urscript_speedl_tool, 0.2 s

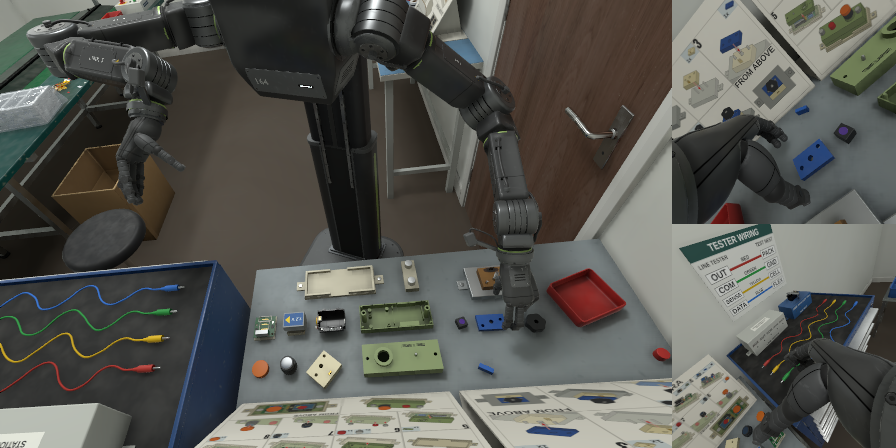R -366 373 450, 50 58 -65, -86 24 -44, 81, tips 13 -10 103, 18 89 104, 3 90 105, -11 90 102, -24 88 86. L 261 708 339, 0 100 0, -2 0 100, 65, tips 13 -1 104, 20 -79 105, 6 -77 105, -9 -34 53, -18 -33 47. Base. Camera 1563, -10 76 65, 99 13 0

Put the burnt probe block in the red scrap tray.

speedl(in_tool([0.000, 0.000, 0.000, 0.00, 0.00, 0.00]), a=5) # right
rq_move(0) # right
set_thumb([0.000, 0.000, 0.000]) # right
set_index([0.000, 0.000, 0.000]) # right
set_middle([0.000, 0.000, 0.000]) # right
set_ring([0.000, 0.000, 0.000]) # right
set_little([0.000, 0.000, 0.000]) # right
speedl(in_tool([-0.027, 0.169, -0.099, 0.00, 0.00, 0.00]), a=5) # left
rq_move(50) # left
set_thumb([0.000, 0.000, 0.000]) # left
set_index([0.000, 0.000, 0.000]) # left
set_middle([0.000, 0.000, 0.000]) # left
set_ring([0.001, 0.001, 0.005]) # left
set_little([0.000, 0.000, 0.000]) # left
set_base([0.000, 0.000, 0.00])
